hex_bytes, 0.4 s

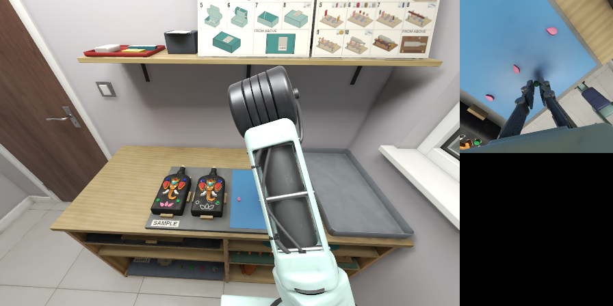R 180 665 434, 0 100 0, 84 0 -54, 14. Base. Camera 734, 0 64 77, 100 0 0

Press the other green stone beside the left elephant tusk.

5DF44E6B7800800800EF7800800800
